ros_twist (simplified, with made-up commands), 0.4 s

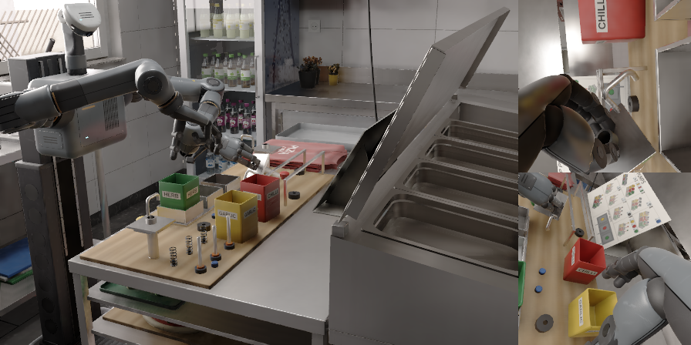R 619 -227 245, 0 1 -100, 58 81 1, 96, tips 17 -10 123, 29 104 124, 6 105 125, -13 40 66. L 598 141 102, 53 62 -58, -82 55 -16, 16, tips 17 -31 123, 25 -62 124, 6 -66 124, -13 -42 57. Base. Camera 1389 -1451 649, -41 86 -31, 90 43 -2

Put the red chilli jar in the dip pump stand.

right_twist: {linear: {x: 0.000, y: 0.000, z: 0.000}, angular: {x: 0.00, y: 0.00, z: 0.00}}
right_gripper: {position: 0.096}
right_thumb: {thumb_x: 0.000, thumb_y: 0.000, thumb_z: 0.000}
right_index: {index_x: 0.000, index_y: 0.000, index_z: 0.000}
right_middle: {middle_x: 0.000, middle_y: 0.000, middle_z: 0.000}
right_ring: {ring_x: 0.000, ring_y: 0.000, ring_z: 0.000}
left_twist: {linear: {x: -0.034, y: 0.041, z: 0.144}, angular: {x: -0.10, y: 0.27, z: -0.24}}
left_gripper: {position: 0.001}
left_thumb: {thumb_x: 0.003, thumb_y: -0.011, thumb_z: -0.005}
left_index: {index_x: 0.000, index_y: 0.003, index_z: 0.000}
left_middle: {middle_x: 0.000, middle_y: 0.007, middle_z: -0.002}
left_ring: {ring_x: 0.000, ring_y: -0.003, ring_z: -0.002}
cmd_vel: {linear: {x: 0.000, y: 0.000}, angular: {z: 0.000}}
